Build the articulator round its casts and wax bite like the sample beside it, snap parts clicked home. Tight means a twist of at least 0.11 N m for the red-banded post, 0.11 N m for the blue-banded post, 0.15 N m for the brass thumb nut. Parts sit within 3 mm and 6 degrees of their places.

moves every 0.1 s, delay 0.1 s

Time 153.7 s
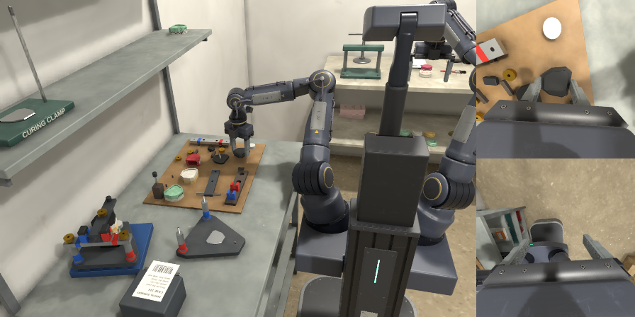C533 R658631559500600500597500474110e669605489 L488696563500600500581500441056e565628557

L504483465500479500500e506499497
L504487455500472499500e504502500
L504491451500468499500e499505504
L502494450500465500500e494507508
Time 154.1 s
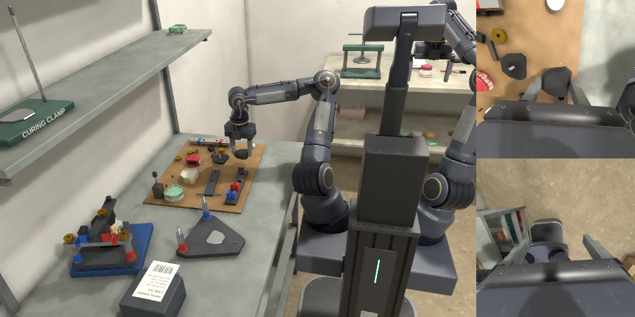C533 R658631559500600500597500474110e669605489 L490690548500600500596500471056e568628556

L500495454499464500500e489507510
L499496457499464500500e483507511
L498497459499465500500e478507511
L497497460500465500500e473506510
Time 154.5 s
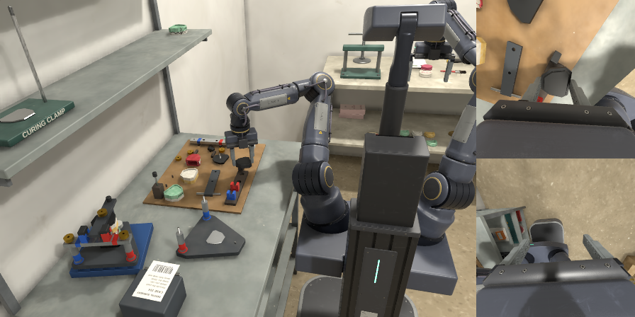C533 R658631559500600500597500474110e669605489 L491688528500600500597500525056e563631560

L496498462500465500500e470505508
L496498462500464500500e467504506
L495498463499465499500e465503503
L495498463500464499500e462501500
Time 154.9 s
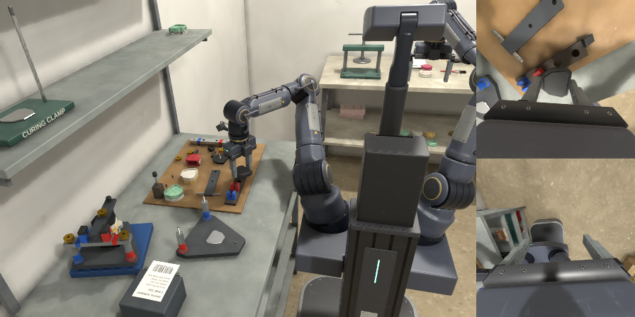C533 R658631559500600500597500474110e669605489 L490687512500600500570500571056e550633563

L494499464500465500500e462500497
L493499464500465500500e461500495
L492500464499464500500
L491500463499464500500
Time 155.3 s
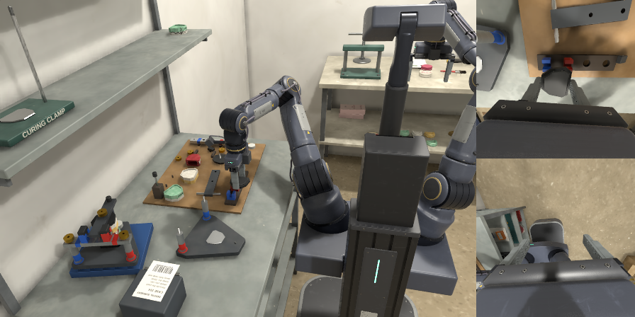C533 R658631559500600500597500474110e669605489 L487687496501600500524499597056e533633561

L490500463500465500500
L490500462500464501500
L488500462499465501500e464496477
L487501460499464500500e463496473
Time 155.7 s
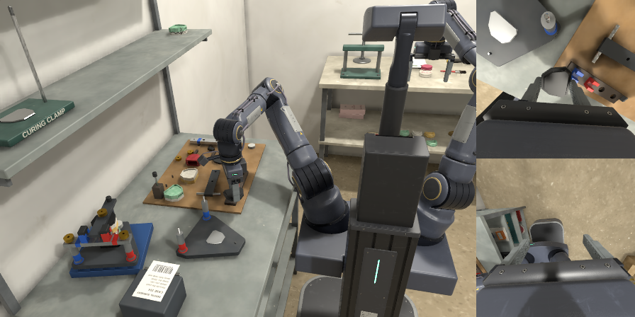C533 R658631559500600500597500474110e669605489 L484687481500600500471500596056e517630553

L485502457500464500500e465493467
L483503456500464501500e469492463
L480505455500466501500e471493460
L479507456499468500500e472497460
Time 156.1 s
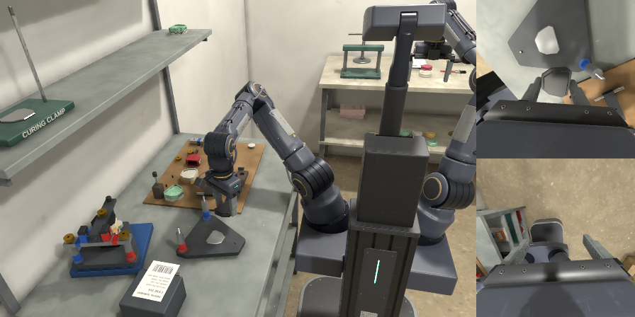C533 R658631559500600500597500474110e669605489 L477688463500600500426500568056e503627538

L481511463499475500500e474503467
L485514473499483501500e478508477
L491514485500491501500
L497511496500497500500
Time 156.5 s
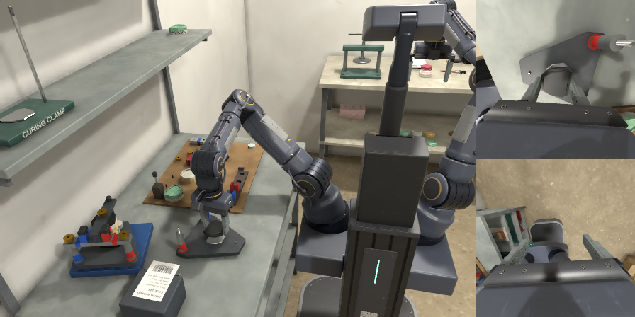C533 R658631559500600500597500474110e669605489 L470694448500600500408500540056e492628524

L500508500
L501505500
L501502500
L501501500
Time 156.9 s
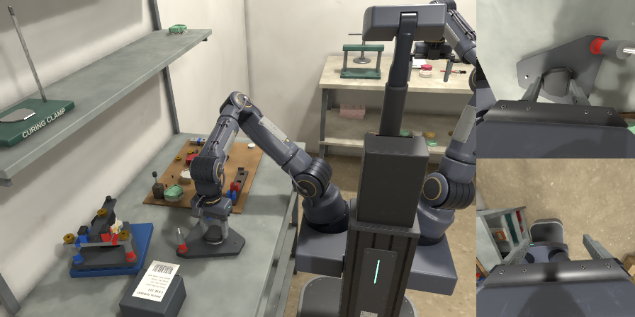C533 R658631559500600500597500474110e669605489 L470697448501600500408500539056e490630523

hold
L501500499
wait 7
L501502500
L501505499
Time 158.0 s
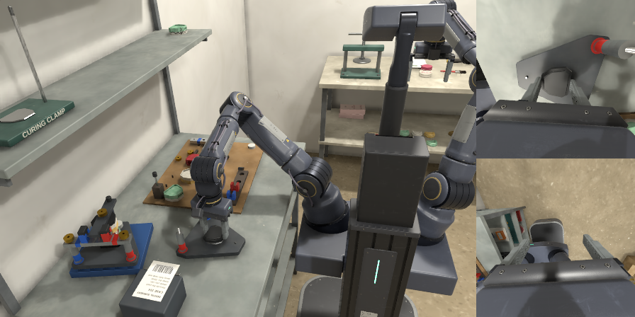C533 R658631559500600500597500474110e669605489 L470697448501600500408500539056e490630523

L501507499
L501507499
hold
L501501500
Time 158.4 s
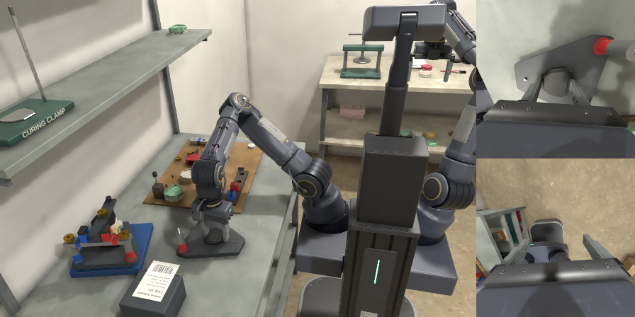C533 R658631559500600500597500474110e669605489 L470700448500600500408500539056e489630523

hold
hold
L500500499500500500510
L500500499500500500509
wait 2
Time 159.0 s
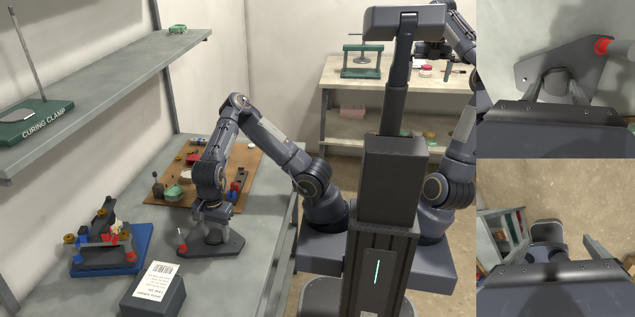C533 R658631559500600500597500474110e669605489 L470700448500600500408500539056e489630523

hold
hold
L501492500
L501480500e505495501
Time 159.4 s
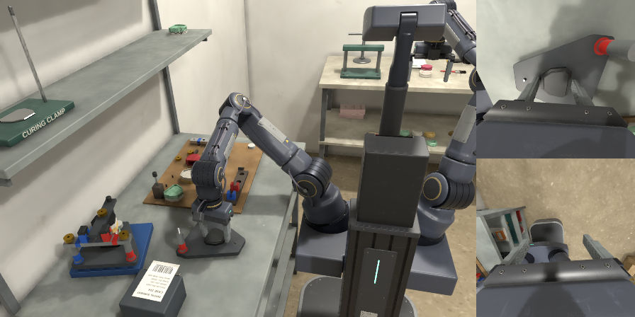C533 R658631559500600500597500474110e669605489 L470700448500600500408500539065e489630523

L501466501e509492502
L500456503e512489502
L501454515e515491510
L502459532e517499524
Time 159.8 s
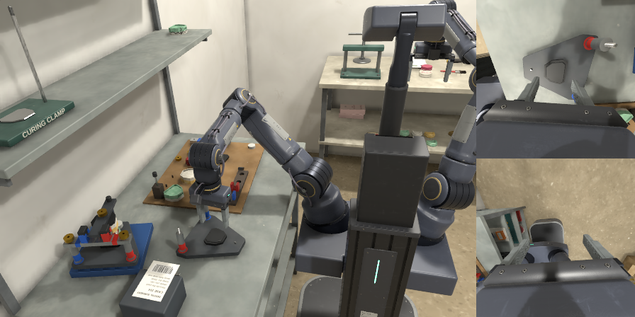C533 R658631559500600500597500474110e669605489 L470684450500600500408500539065e493627523

L503466546500500500489e517507535
L504474555e524507540
L506482559e534503540
L508488559e542499536
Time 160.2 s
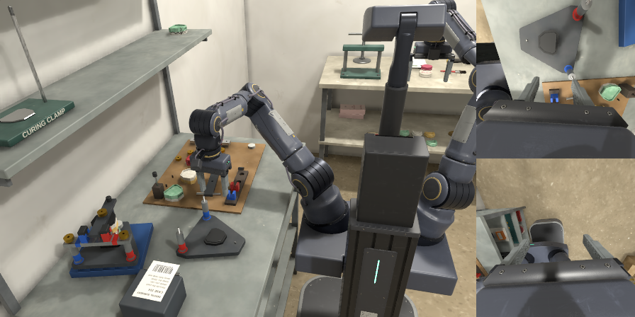C533 R658631559500600500597500474110e669605489 L470671470500600499408500539065e501628537

L509492560e547498532
L510495560e551497526
L511497559e556494518
L512499560e560491511
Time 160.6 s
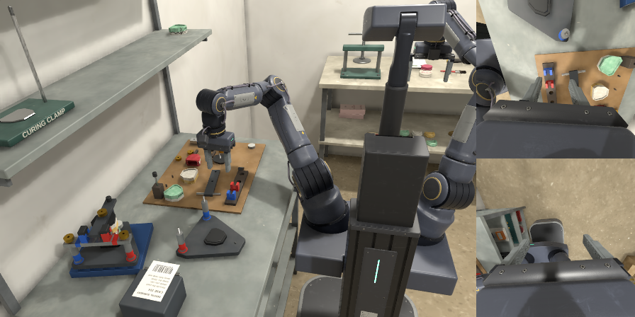C533 R658631559500600500597500474110e669605489 L473668496500600499408500538054e520628552

L513501558e557490503
L514502559e555490498
L515504558e548493494
L517506558e543493490
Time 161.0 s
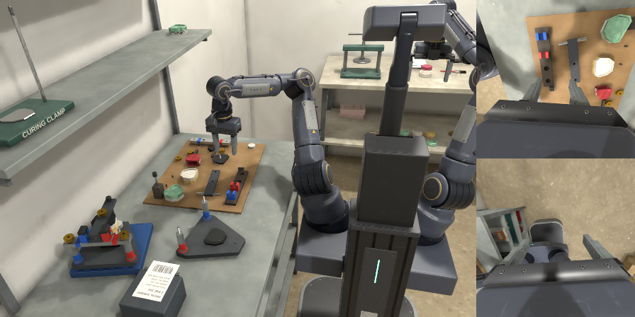C533 R658631559500600500597500474110e669605489 L478669522500600499408500539054e545624555

L517507556e536493488
L518509557e531493487
L519511555e523498492
L520513556
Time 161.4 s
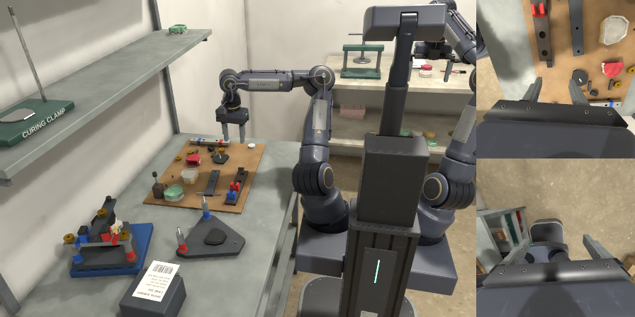C533 R658631559500600500597500474110e669605489 L485673548500600499408500539054e561622551

L520515553
L521519553
L521522549
L520526542
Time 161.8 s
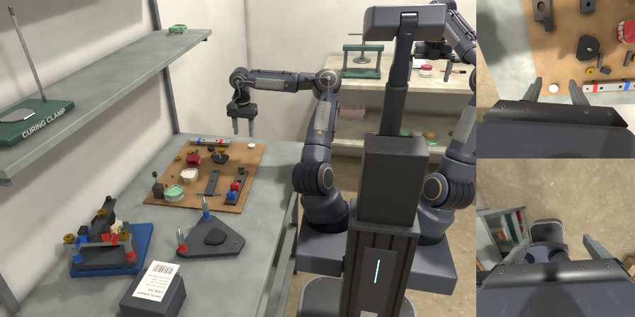C533 R658631559500600500597500474110e669605489 L494680572500600499408500539054e569627555

L516528533e511520513
L510527520e508518511
L505523510e505512507
L502517503e503507504
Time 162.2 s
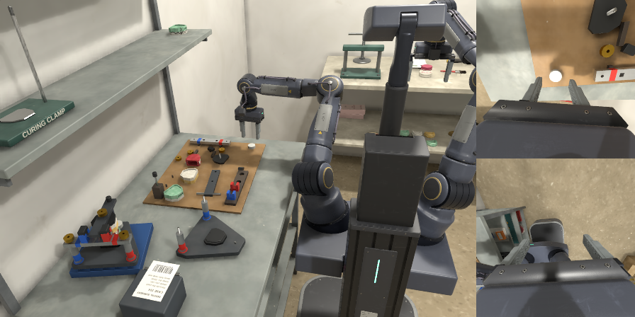C533 R658631559500600500597500474110e669605489 L499692584500600499408500539054e573635560

L500511500e502504503
L499506498e501503502
L500503498
L500501499
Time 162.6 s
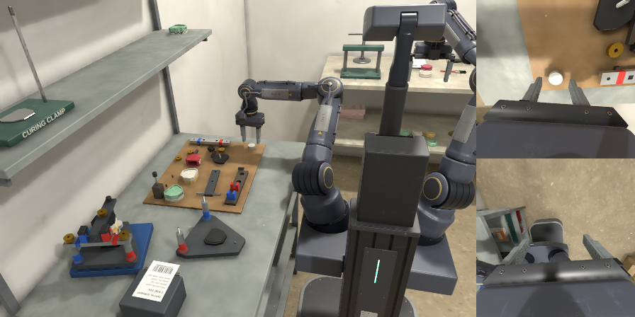C533 R658631559500600500597500474110e669605489 L500697585500600500408500539054e574637561

L500500500
hold
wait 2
L500509500500500500490
L500517500
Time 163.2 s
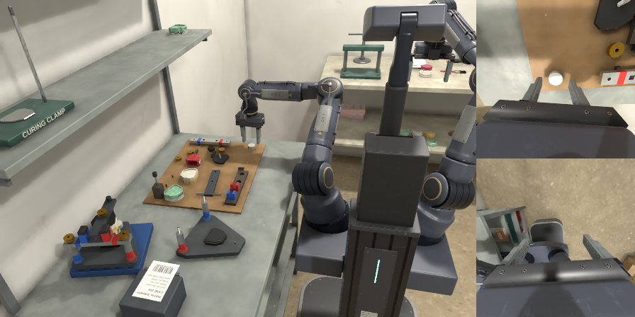C533 R658631559500600500597500474110e669605489 L500697585500600500408500539054e574637561

L500514500
L501506499
L500501499
hold
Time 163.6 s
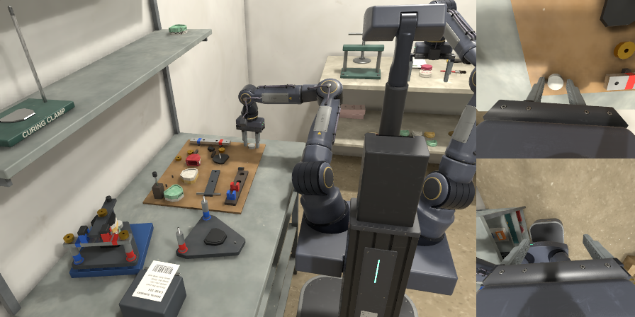C533 R658631559500600500597500474110e669605489 L500702585500600499408500539044e574639563

L500499500501500500478
hold
L500499499
hold
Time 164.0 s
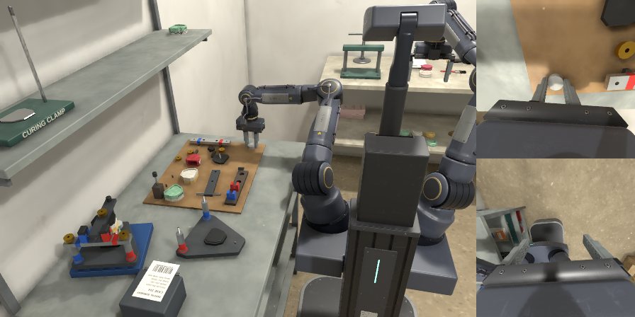C533 R658631559500600500597500474110e669605489 L500703585500600500408500539031e574639562

hold
L500495499
L500490499
L500485499
L500484499
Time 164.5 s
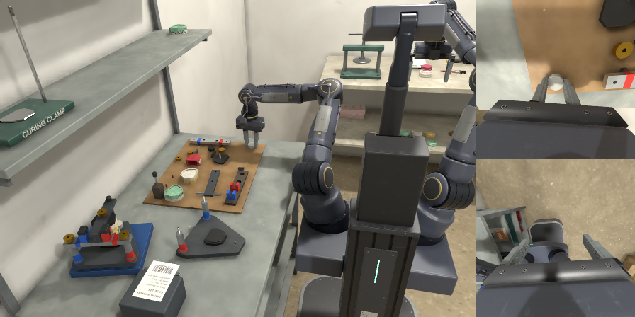C533 R658631559500600500597500474110e669605489 L500701585500600500408500539031e574638562

L500489499
L500496499
hold
L500499499
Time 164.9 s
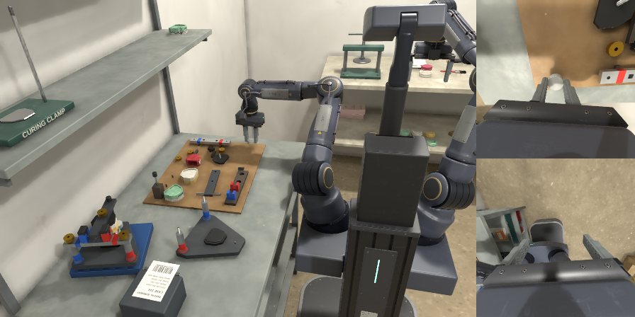C533 R658631559500600500597500474110e669605489 L500696585500600500408500539031e574636561

L499498498
L496491490500499500500e499499500
L493485479500498500500
L488485465500496500500
L485487453500494500500
